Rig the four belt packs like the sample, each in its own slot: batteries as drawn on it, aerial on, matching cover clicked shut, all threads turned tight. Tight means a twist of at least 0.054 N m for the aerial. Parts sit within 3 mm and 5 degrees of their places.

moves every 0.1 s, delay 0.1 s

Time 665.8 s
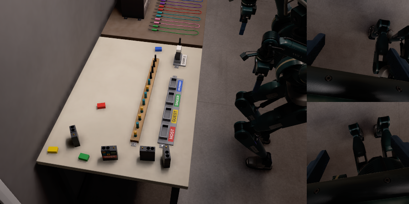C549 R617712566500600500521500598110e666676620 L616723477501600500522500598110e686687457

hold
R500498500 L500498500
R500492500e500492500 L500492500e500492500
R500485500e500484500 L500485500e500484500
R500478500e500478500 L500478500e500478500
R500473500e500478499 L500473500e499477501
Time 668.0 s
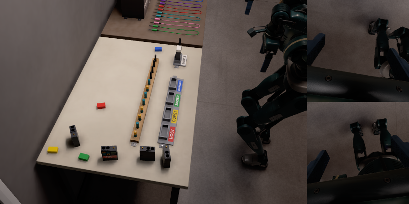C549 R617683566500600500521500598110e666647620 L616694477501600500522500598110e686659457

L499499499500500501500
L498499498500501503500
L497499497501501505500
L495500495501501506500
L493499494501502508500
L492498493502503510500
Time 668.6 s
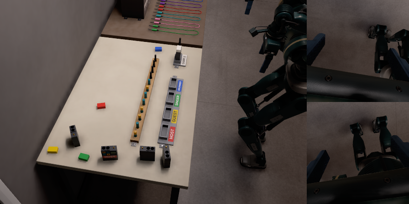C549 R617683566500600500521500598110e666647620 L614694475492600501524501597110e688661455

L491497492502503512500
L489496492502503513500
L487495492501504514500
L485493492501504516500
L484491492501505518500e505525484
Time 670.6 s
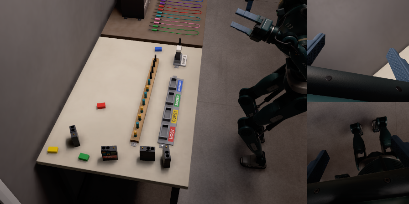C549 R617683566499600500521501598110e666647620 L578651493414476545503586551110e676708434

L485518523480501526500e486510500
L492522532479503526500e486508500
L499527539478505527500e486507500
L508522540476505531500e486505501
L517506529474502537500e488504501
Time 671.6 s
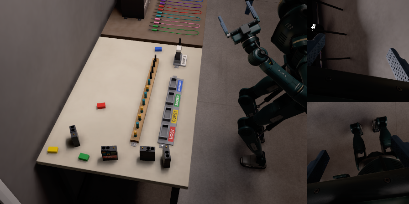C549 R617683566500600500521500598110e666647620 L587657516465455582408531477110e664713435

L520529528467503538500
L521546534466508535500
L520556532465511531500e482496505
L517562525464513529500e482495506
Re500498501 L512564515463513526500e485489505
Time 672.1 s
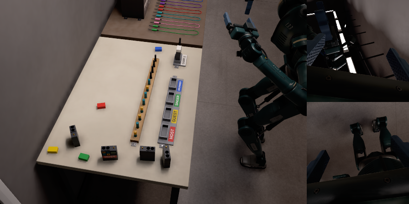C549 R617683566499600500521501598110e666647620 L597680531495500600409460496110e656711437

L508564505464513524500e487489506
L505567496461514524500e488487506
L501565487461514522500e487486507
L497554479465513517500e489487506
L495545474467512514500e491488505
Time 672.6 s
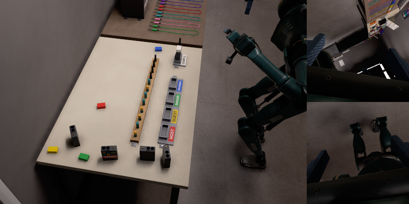C549 R617683566500600500521501598110e666647620 L599709529507554584431441543110e651707440

L494538470469510512500e493487505
L493532467471509510500
L492525465472508508500
L492519465474507506500e495490504
L493513467477506505500e497489504
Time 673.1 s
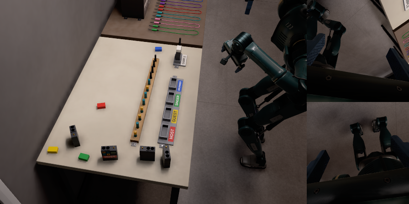C549 R617683566500600500521500598110e666647620 L595727510504592540454467582110e647700442

L494509469479504504500e498491503
L494506471481503503500e498492503
L495503475484503502500e498492503
L496501479486502502500
L498500483489502501500
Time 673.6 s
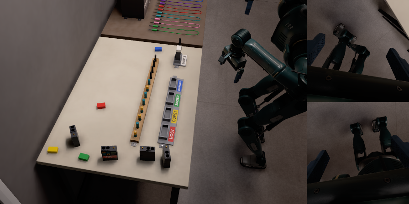C549 R617683566500600500521500598110e666647620 L592729496501600509460492591110e646696444

L499499487492501501500
L499499491495501501500
L499499495497500500500
L499500498
hold
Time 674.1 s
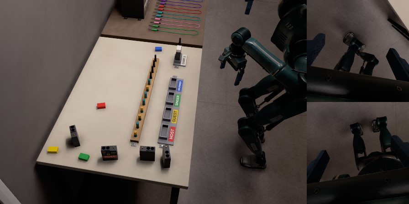C549 R617683566500600500521500598110e666647620 L592729492500600500462500592110e646696444

hold
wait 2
B501502500
B502505500
B504509501
B505513501
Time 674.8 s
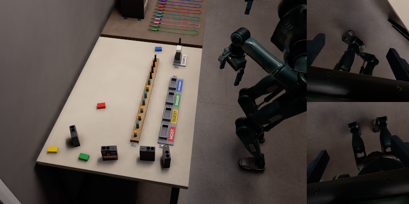C549 R617683565499600500521501598110e665647619 L591729491500600500461500592110e645696443

B507516501
B508519501
B510522501
B511525501
B512528501
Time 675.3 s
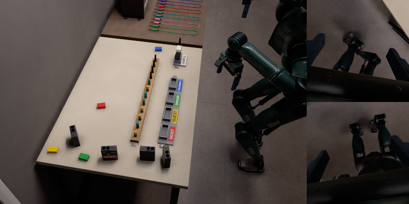C549 R610683557499600500521501598110e658647609 L585729482500600500461500592110e639696433

B513530502
B514532502
B515534502
B515537502
B516538502
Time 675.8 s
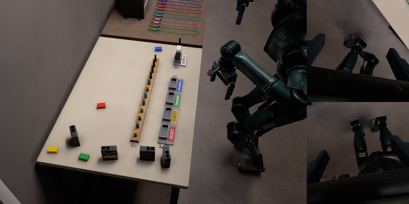C549 R601683543499600500520501598110e650647597 L577729468500600500461500592110e631696421

B517539502
B518540502
B518541502
B517541502
B517541502
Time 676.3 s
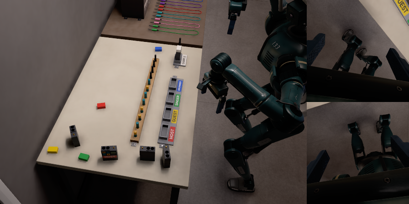C549 R587683522500600500520500598110e634647575 L563729447500600500460500592110e616696399

B517541502
B517540502
B517539503
B517538503
B516537502
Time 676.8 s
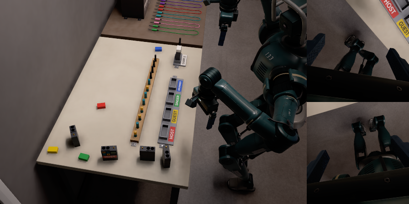C549 R574683502500600500519500598110e620647556 L551729427500600500459500591110e605696379

B515535501
B514533501
B513531502
B512528502
B511525502
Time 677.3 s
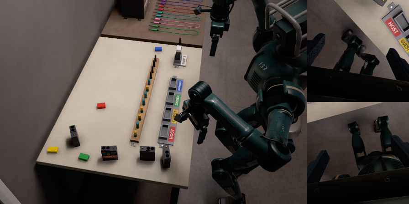C549 R563683486500600500518500598110e610647540 L541729411500600500458500591110e595696364

B510523501
B509520501
B507517501
B506513501
B504510500
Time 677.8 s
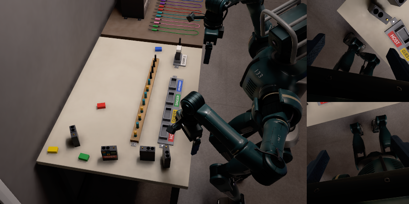C549 R557683476500600500518500598110e604647531 L534729401500600500458500591110e590696355

B503506500
B502503500
B507501500
B518500500
B534500500
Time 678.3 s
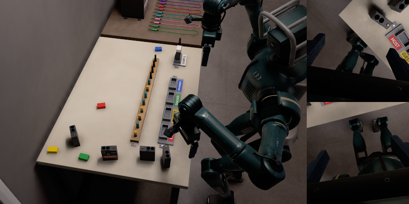C549 R555683474499600500518500598110e600647530 L532729399500600500458500591110e586696354

B548500500
B557500500
B561500500
B560500500
B554500500
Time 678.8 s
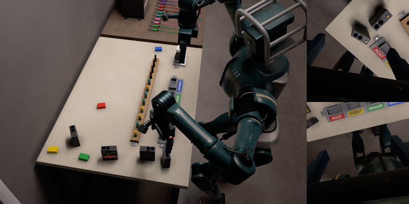C549 R531683479499600500518500598110e578647534 L508729403500600500458500591110e564696358

B544500500
B530500500
B514500500
hold
hold
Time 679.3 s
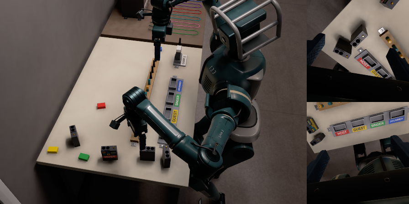C549 R510683482500600500518500598110e558647538 L488729407501600500458500591110e544696361

hold
hold
hold
hold
R501504509 L503506502500491500474
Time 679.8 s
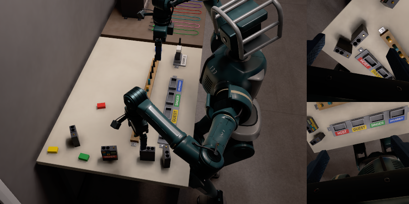C549 R512683482500600500518500598110e559647538 L489729407500600500458500591110e545696361

R502510521 L506514506500480500500
R504517538 L510524511500465500500
R505522550e512498548 L514532514500453500500
R506526557e515501552 L516539515500447500500
R507527558 L515540514501448500500
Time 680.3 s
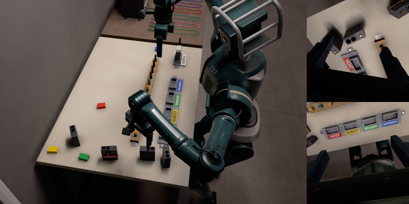C549 R513690496499600500518501598110e562646553 L493738411500600500422500563084e546699360

R507527559e508516558 L511535511501460500500
R506527559e508520556 L507526507501474500500
R506527559e513521551 L503514504500488500500
R507527559e514526549 L501505501500496500500
R507527559e514533549
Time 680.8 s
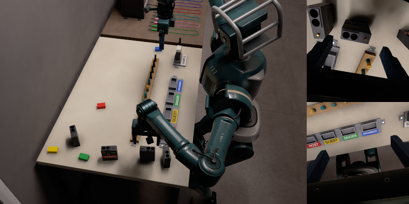C549 R517705530499600499518501598110e570657587 L498754416500600500400500507084e547703359

R506527559e517534544
R506527559501500499500e521533538
R507526558e524533534
R507527558e522540534
R506527559500500500500 L500500500
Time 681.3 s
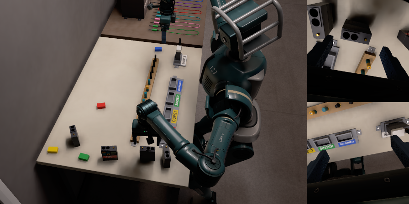C549 R520719560500600500518500598110e581676607 L498754416500600500400500507084e547703359

R506527559
R506527559
R505526557
R505525554
R504519543
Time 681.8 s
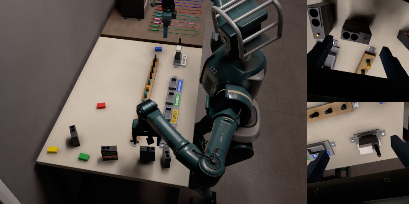C549 R523734591500600499518501598110e593696617 L498754416500600500400500507084e547703359

R503513529
R500505514
R499501505
hold
hold
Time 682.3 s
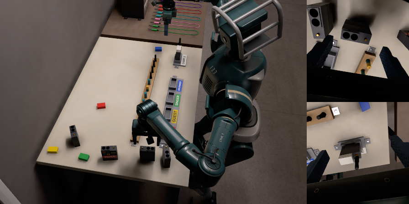C549 R524738601500600500518500598110e596700618 L498754416500600500400500507084e547703359

hold
hold
L501510501
L502522502
R500500500 L503534501
L502538501
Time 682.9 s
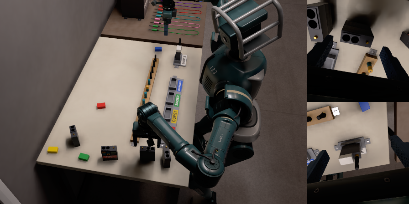C549 R524738601500600500518500598110e596700618 L499762416500600500400500507084e547705358

L501534501
L500525500500501500460e498508500
L500514500500501500460e499506500
L500506500500500500460e499505500
L499500500500500500460e499501500
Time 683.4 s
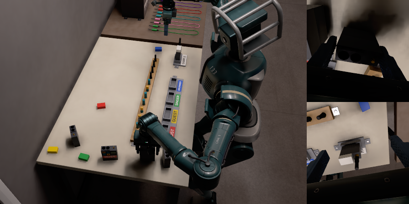C549 R524738601500600500518500598110e596700618 L499773416500600500400500508066e546708358

L500500499500500500490
L500500500500500500490
L500500500500500500490
hold
L500500500
hold
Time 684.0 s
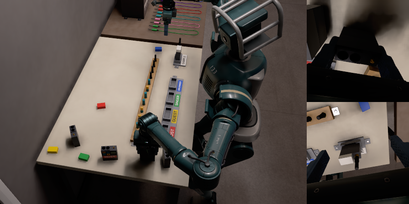C549 R524738601500600500518500598110e596700618 L499773416500600500400500508065e546708358

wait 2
L501491501
L502482505500504500500
L508474519499515501500
L514473535498528502500
L519478547497538503500e472476518
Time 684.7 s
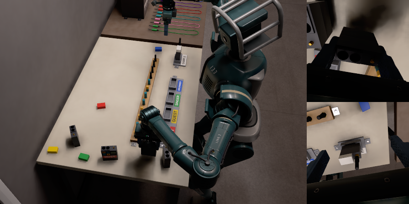C549 R524738601500600500518500598110e596700618 L502764424498600499404499528065e542705360

L522487553497543502500e465473525
L523493555498544502500e462474533
L523496557499545503500e461476538
L523497557500545503500e462478544
L523497558500545503500e463480549
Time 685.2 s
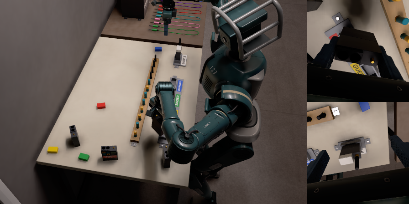C549 R524738601500600500518500598110e596700618 L514759452492600499452497588065e523692378

L522497557501545503500e468483552
L521498554501542503500
L517498542502532502500
L511498528502521501500
L505499514501511501500
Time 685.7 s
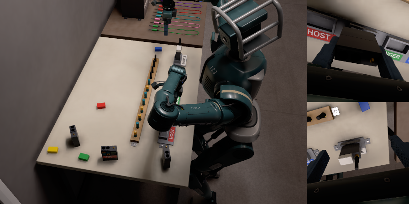C549 R524738601500600500518500598110e596700618 L523758475489599506514495599065e511686400

hold
hold
hold
hold
L500504501501500500500
L501508501
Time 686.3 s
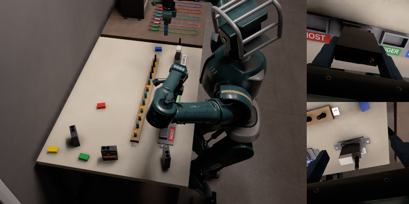C549 R524738601500600500518500598110e596700618 L524758476489599507518495598065e510686402

L502510501
L502510501
L501510501
L500509500
L500508500
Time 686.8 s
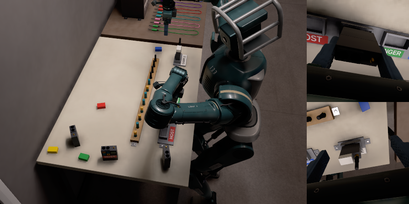C549 R524738601500600500518500598110e596700618 L524764477489599508518494598065e508689403

L500506500
L502503498
L503501495
hold
L501501497498500498500
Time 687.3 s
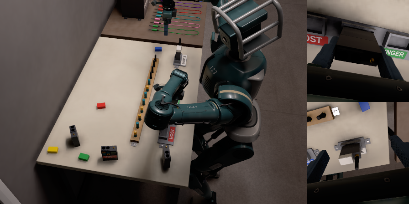C549 R524738601500600500518500598110e596700618 L525766476488599509518493598065e508690402

L500503499496500495500
L499505500495500493500
L498506501495500493500
L497507502495500493500
L498508502496500495500
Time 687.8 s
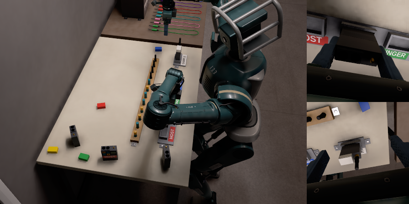C549 R524738601500600500518500598110e596700618 L524768477498600502518498598065e507692405

L499509502e497502507
L499507501
L499504500
hold
L500500500
